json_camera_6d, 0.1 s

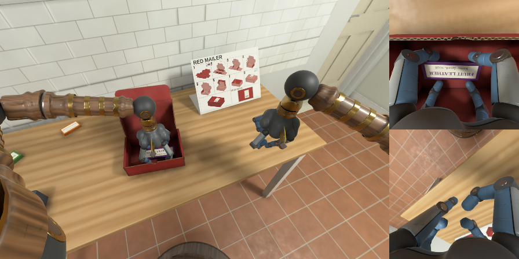R 291 58 705, 0 63 77, -48 -68 55, 15, tips 0 0 179, 34 0 132, 0 34 132, -34 0 132. L -176 106 838, 0 65 76, -55 64 -54, 98, tips 0 59 179, 60 0 179, 0 -59 179, -61 0 178. Base. Camera 727, 0 -65 -76
{"right": {"position": [0.291, 0.058, 0.705], "rotation": [-0.877, 0.369, -0.306, -0.480, -0.681, 0.553], "gripper": 0.015, "thumb": [0.000, 0.000, 0.179], "index": [0.034, 0.000, 0.132], "middle": [0.000, 0.034, 0.132], "ring": [-0.034, 0.000, 0.132]}, "left": {"position": [-0.176, 0.106, 0.838], "rotation": [0.836, 0.415, -0.359, -0.549, 0.636, -0.543], "gripper": 0.098, "thumb": [0.000, 0.059, 0.179], "index": [0.060, 0.000, 0.179], "middle": [0.000, -0.059, 0.179], "ring": [-0.061, 0.000, 0.178]}, "base": [0.000, 0.000, 0.000]}

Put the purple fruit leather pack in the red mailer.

{"right": {"position": [0.291, 0.058, 0.705], "rotation": [-0.877, 0.369, -0.307, -0.480, -0.681, 0.553], "gripper": 0.015, "thumb": [0.000, -0.001, 0.179], "index": [0.034, 0.000, 0.132], "middle": [0.000, 0.034, 0.132], "ring": [-0.034, 0.000, 0.132]}, "left": {"position": [-0.177, 0.089, 0.818], "rotation": [0.836, 0.415, -0.359, -0.549, 0.636, -0.543], "gripper": 0.116, "thumb": [0.000, 0.068, 0.179], "index": [0.069, 0.000, 0.179], "middle": [0.000, -0.068, 0.179], "ring": [-0.068, 0.000, 0.178]}, "base": [0.000, 0.000, 0.000]}
